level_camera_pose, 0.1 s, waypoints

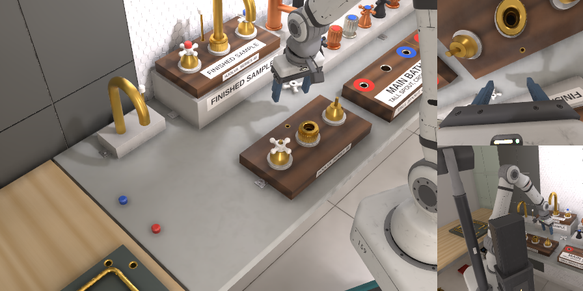R 154 810 974, -8 98 17, -92 0 -39, 72. Base. Camera 894, -2 71 70, 100 3 0
R539703494492598517408500461072 B500500500

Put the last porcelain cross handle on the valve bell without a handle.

R543707512493596527403500476072 B501500500
